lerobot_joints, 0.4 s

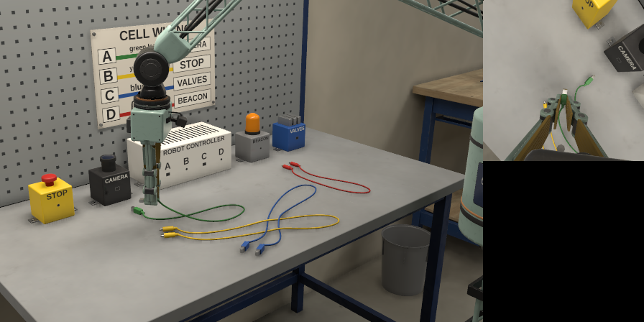R joints 37 62 72 -1 44 9, 815 -588 93, 3 -4 -100, -71 -70 0, 14. Torso joints 281. Base. Camera 1589 652 711, -62 -71 -34, -75 66 0
{"j1.pos": 36.6, "j2.pos": 62.0, "j3.pos": 71.8, "j4.pos": -0.9, "j5.pos": 43.6, "j6.pos": 9.4, "grip.pos": 8, "t1.pos": 280.6, "forward.pos": 0.0, "left.pos": 0.0, "turn_left.pos": 0.0}

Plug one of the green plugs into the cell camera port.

{"j1.pos": 38.5, "j2.pos": 63.0, "j3.pos": 69.0, "j4.pos": -2.8, "j5.pos": 43.7, "j6.pos": 27.0, "grip.pos": 5, "t1.pos": 280.4, "forward.pos": 0.0, "left.pos": 0.1, "turn_left.pos": 0.0}
